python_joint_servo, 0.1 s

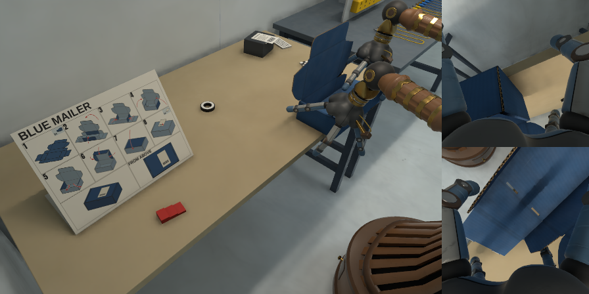R joints 44 1 -43 95 15 -93 1, 551 -183 53, 4 24 -97, 100 -2 3, 174, tips 0 -97 179, 146 0 158, 0 97 179, -146 0 157. L joints -22 -13 0 101 -14 -70 -42, 509 132 15, 37 10 -92, -37 93 -5, 171, tips 0 95 179, 146 0 158, 0 -95 178, -146 0 158. Torso joints 579. Base. Camera 129 984 748, 54 -51 -68, -69 -72 -1
right.servo_j([0.760, 0.011, -0.745, 1.656, 0.255, -1.627, 0.021])
right.gripper.move(0.174)
right.move_thumb(0.000, -0.097, 0.179)
right.move_index(0.146, 0.000, 0.158)
right.move_middle(0.000, 0.097, 0.179)
right.move_ring(-0.146, 0.000, 0.157)
left.servo_j([-0.390, -0.226, -0.007, 1.764, -0.250, -1.229, -0.734])
left.gripper.move(0.171)
left.move_thumb(0.000, 0.095, 0.179)
left.move_index(0.146, 0.000, 0.158)
left.move_middle(0.000, -0.095, 0.178)
left.move_ring(-0.146, 0.000, 0.158)
torso.move(0.579)
base.move(0.000, 0.000, 0.000)

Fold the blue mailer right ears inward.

right.servo_j([0.757, 0.012, -0.747, 1.656, 0.255, -1.626, 0.027])
right.gripper.move(0.160)
right.move_thumb(0.000, -0.092, 0.179)
right.move_index(0.146, 0.000, 0.157)
right.move_middle(0.000, 0.086, 0.179)
right.move_ring(-0.146, 0.000, 0.158)
left.servo_j([-0.399, -0.199, -0.022, 1.724, -0.292, -1.269, -0.718])
left.gripper.move(0.174)
left.move_index(0.145, 0.000, 0.158)
left.move_middle(0.008, -0.099, 0.178)
